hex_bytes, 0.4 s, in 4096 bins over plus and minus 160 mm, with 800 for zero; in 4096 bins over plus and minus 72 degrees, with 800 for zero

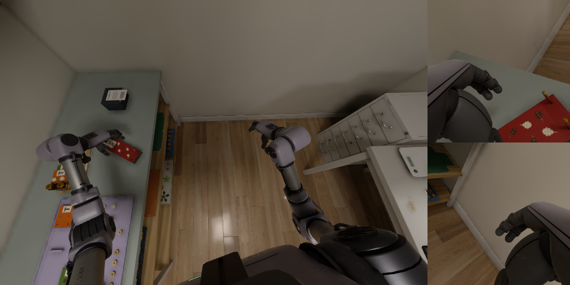R 213 638 271, 0 100 0, -44 0 90, 88, tips 15 -4 125, 25 98 125, 5 99 125, -11 40 66, -27 37 59. L -496 668 244, 0 100 0, -44 0 -90, 88, tips 15 4 124, 25 -98 125, 5 -98 125, -11 -40 66, -27 -38 59. Base. Head -17 69. Camera 784, 0 93 36, 100 0 0

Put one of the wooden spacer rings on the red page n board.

80080080080080080015A80080080080080080080080080080080080080080080080080080080080080017380080080080080080080080080080080080080080080087D68D86F800800
